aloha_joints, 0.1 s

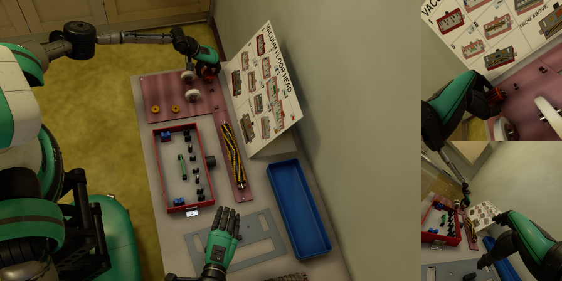R joints 6 41 1 96 111 -61 -74, 481 -224 950, 32 56 -77, 36 68 64, 96, tips 15 -12 123, 21 106 124, 4 106 125, -13 107 122, -28 104 102. L joints 55 42 -59 47 72 -36 -5, 635 401 797, 1 -2 -100, -100 6 -1, 27, tips 15 -18 125, 15 -75 126, 6 -43 74, -10 -41 66, -22 -39 60. Torso joints 310. Base. Camera 295 -560 2171, 17 44 -88, 96 -27 5
[0.956, 0.740, -1.037, 0.819, 1.260, -0.622, -0.092, 0.28, 0.015, -0.018, 0.125, 0.015, -0.075, 0.126, 0.006, -0.043, 0.074, -0.010, -0.041, 0.066, -0.022, -0.039, 0.060, 0.099, 0.709, 0.016, 1.684, 1.944, -1.060, -1.293, 1.00, 0.015, -0.012, 0.123, 0.021, 0.106, 0.124, 0.004, 0.106, 0.125, -0.013, 0.107, 0.122, -0.028, 0.104, 0.102, 0.310, 0.000, 0.000, 0.000]

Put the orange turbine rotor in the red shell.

[0.956, 0.740, -1.037, 0.820, 1.259, -0.622, -0.091, 0.18, 0.015, -0.025, 0.125, 0.015, -0.068, 0.126, 0.006, -0.043, 0.075, -0.010, -0.041, 0.066, -0.021, -0.039, 0.060, 0.099, 0.709, 0.016, 1.683, 1.944, -1.060, -1.293, 1.00, 0.015, -0.012, 0.123, 0.021, 0.106, 0.124, 0.004, 0.106, 0.125, -0.013, 0.107, 0.122, -0.028, 0.104, 0.102, 0.310, 0.000, 0.000, 0.000]
